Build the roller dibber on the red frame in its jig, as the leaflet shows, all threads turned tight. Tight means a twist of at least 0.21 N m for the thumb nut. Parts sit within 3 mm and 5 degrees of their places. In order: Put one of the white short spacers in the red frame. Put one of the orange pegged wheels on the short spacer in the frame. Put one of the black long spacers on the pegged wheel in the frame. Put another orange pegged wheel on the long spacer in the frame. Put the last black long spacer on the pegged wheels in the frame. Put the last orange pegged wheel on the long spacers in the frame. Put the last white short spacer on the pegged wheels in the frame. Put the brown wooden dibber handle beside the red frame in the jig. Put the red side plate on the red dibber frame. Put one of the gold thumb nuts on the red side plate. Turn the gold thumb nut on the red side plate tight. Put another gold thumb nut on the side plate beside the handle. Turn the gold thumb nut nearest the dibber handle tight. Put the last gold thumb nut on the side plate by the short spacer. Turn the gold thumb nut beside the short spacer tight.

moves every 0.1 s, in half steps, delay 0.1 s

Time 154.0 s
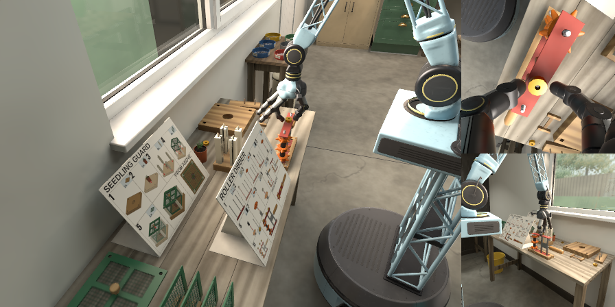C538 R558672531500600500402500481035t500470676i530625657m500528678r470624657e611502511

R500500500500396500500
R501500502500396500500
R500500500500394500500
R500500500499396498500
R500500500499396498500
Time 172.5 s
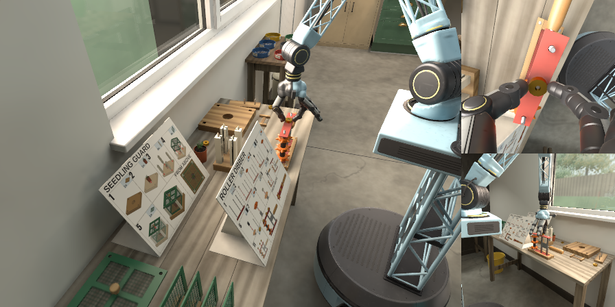C538 R558673531500600500600500495026t500474676i530622659m500523678r470622659e628513548

R500500500500504500500i500492506r500492506
R500500500500528500500i500494504r500496503
R499500498500558500500i500495503r500495503
R499500498500580500500i500496503r500496503
R500500500500594500500
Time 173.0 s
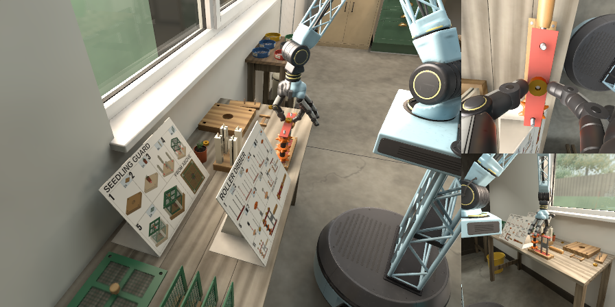C538 R558673530500600500594500466026t500474675i530613666m500523678r470614666e626512545

R500500500500600500500
R500500500500600500500
R500500500500602500500
R500500500500602500500
R499500498500604500500
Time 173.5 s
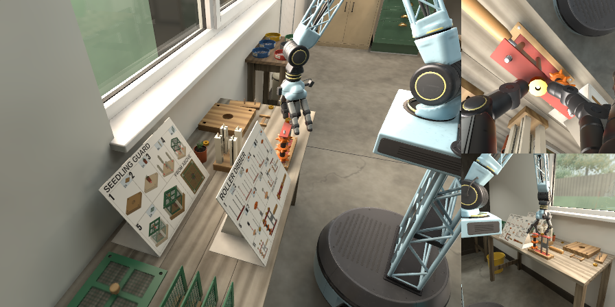C538 R558673530500600500528500404026t500474675i530611668m500523678r470611667e621507532

R500500500500604500500
R500498500500604500500
R500500500500604500500
R498500501500606500500
R498500501499606498500
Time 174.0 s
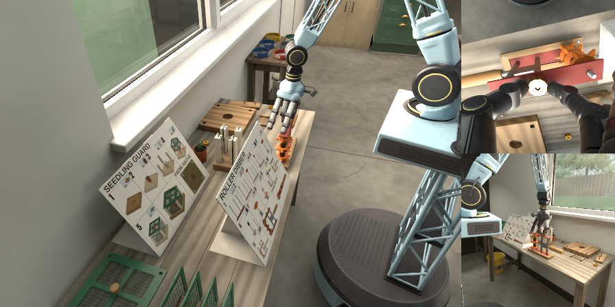C538 R558673530500600500436500423026t500474676i530611668m500523678r470611667e615504521

R500500500499606498500
R500500500500610500500
R500500500502612499500
R500500500502612499500
R500500500500612500500
